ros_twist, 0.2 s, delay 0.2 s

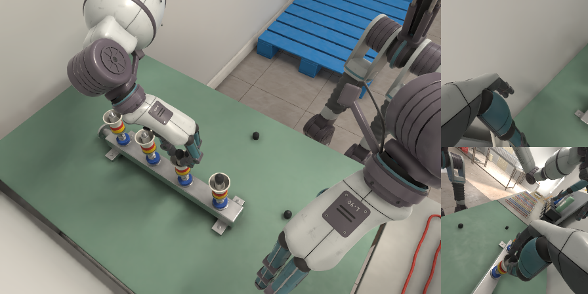R 728 -91 187, 1 1 -100, -42 91 0, 16, tips 22 38 153, 34 74 155, 9 76 154. L 730 243 322, 0 0 -100, -100 0 0, 119, tips 21 13 152, 30 -130 154, 6 -130 154. Base. Camera 900 272 794, -35 -43 -83, -77 64 -2

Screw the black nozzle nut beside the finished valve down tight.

right_twist: {linear: {x: -0.001, y: -0.001, z: 0.003}, angular: {x: 0.00, y: 0.02, z: -0.15}}
right_gripper: {position: 0.010}
right_thumb: {thumb_x: 0.000, thumb_y: 0.000, thumb_z: 0.000}
right_index: {index_x: 0.000, index_y: -0.021, index_z: 0.001}
right_middle: {middle_x: 0.000, middle_y: -0.018, middle_z: 0.005}
left_twist: {linear: {x: 0.000, y: 0.000, z: 0.000}, angular: {x: 0.00, y: 0.00, z: 0.00}}
left_gripper: {position: 0.119}
left_thumb: {thumb_x: 0.000, thumb_y: 0.000, thumb_z: 0.000}
left_index: {index_x: 0.000, index_y: 0.000, index_z: 0.000}
left_middle: {middle_x: 0.000, middle_y: 0.000, middle_z: 0.000}
cmd_vel: {linear: {x: 0.000, y: 0.000}, angular: {z: 0.00}}
